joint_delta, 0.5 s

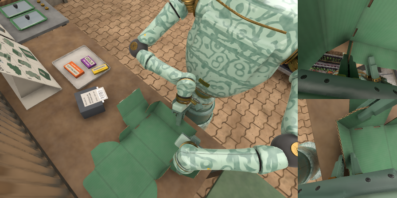R joints 51 22 -88 118 53 -91 28, 344 29 43, 33 34 -88, 94 0 35, 18. L joints 76 23 -95 71 150 -117 90, 392 123 76, -64 -9 -76, 7 -100 6, 2. Torso joints 386. Base. Camera 712 98 773, -42 -31 -85, -68 73 7

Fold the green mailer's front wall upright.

R509497505496499495495483 L505493499479516488498534
